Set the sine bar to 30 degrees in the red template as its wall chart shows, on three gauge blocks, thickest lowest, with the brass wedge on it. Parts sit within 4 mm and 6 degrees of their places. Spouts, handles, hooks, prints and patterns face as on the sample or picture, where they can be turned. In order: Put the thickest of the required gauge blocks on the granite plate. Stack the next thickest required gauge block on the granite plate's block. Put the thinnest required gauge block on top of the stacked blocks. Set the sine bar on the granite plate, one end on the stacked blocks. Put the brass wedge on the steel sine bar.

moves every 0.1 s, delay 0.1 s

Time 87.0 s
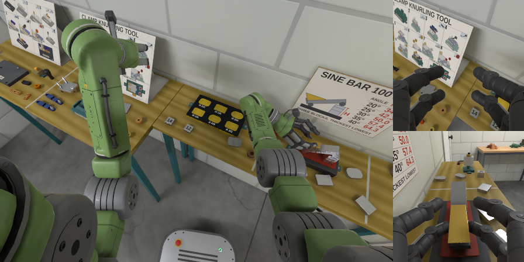C558 R606656338586525455453499412038t519473647i518527647m482518645r482482645e552614293 L451593374494563577600500508037t518526647i518473646m482474647r482527647e454612275

hold
hold
hold
Rm500508500r500492500
Rm500507499r500493499
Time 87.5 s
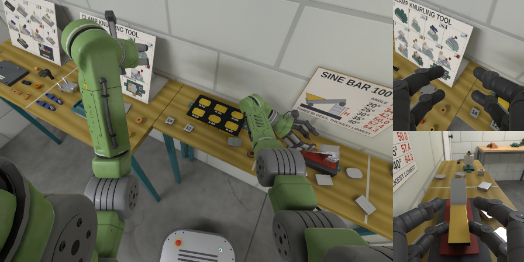C558 R606657338586525455453500411038t519473647i518527647m482518645r482482645e552614294 L451593374494563577600500508037t518526647i518473646m482474647r482527647e454612276

hold
R499500498m500507500r500493500
Rm500503502r500497502
R500500499m500501502r500499502
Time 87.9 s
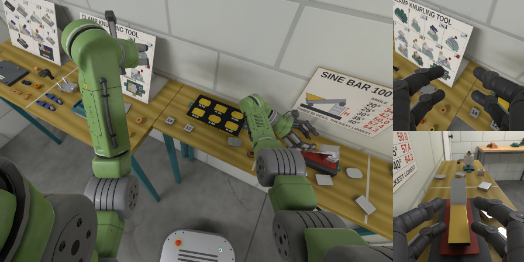C558 R606657338586525455453500411038t519473647i518527647m482526644r482474644e552614294 L451593374494563577600500508037t518526647i518473646m482474647r482527647e454612276

hold
hold
Rm500499500
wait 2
R500491498t500494500i500506500m500506500r500494500
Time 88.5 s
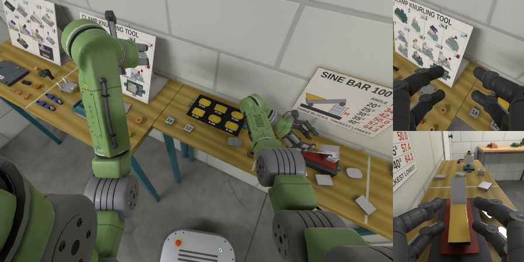C558 R606657338586525455453500411038t519473647i518527647m482527646r482473646e552614294 L451593374494563577600500508037t518526647i518473646m482474647r482527647e454612276

R500483498t500490500i500510500m500510500r500490500
R502473494
R505467487
R510465474
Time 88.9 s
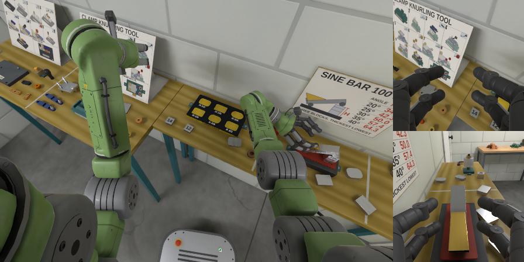C558 R606651338586525455454500411054t519465647i518535647m482534646r482466646e552614291 L451593374494563577600500508037t518526647i518473646m482474647r482527647e454612275

R514468465
R515472462 L500499498
R514476466
R510482474499501499500
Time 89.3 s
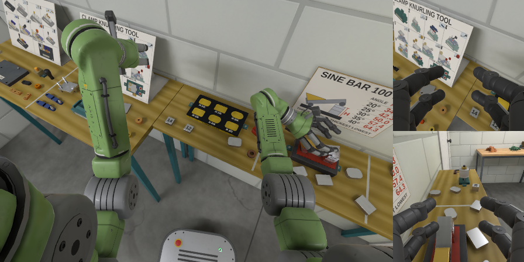C558 R611638326586526455454500411057t519463647i518536647m482536646r482464646e554617276 L451593374494563577600500508037t518526647i518473646m482474647r482527647e454612276

R507488482
R503494491
hold
hold
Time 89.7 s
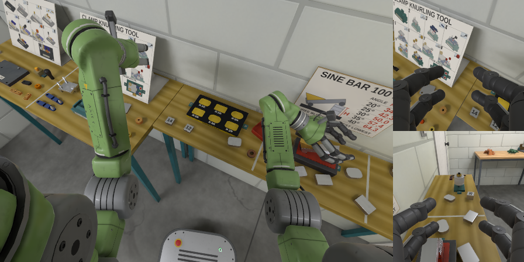C558 R615632318586525455453499411057t519463647i518537647m482536646r482464646e555618269 L451593375494563577600500508037t518526647i518473646m482474647r482527647e454612276

hold
hold
hold
hold
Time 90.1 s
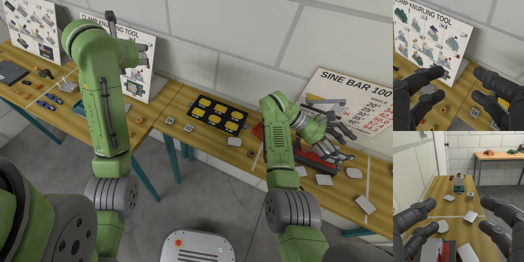C558 R615632318586525455453499412057t519463647i518537647m482536646r482464646e555618269 L451593375494563577600500508037t518526647i518473646m482474647r482527647e454612276

hold
hold
hold
hold
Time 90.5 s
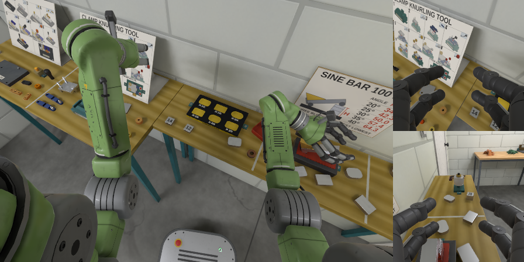C558 R615632318586524454453499412057t519463647i518537647m482536646r482464646e555618269 L451593375494563577600500508037t518526647i518473646m482474647r482527647e454612276

done
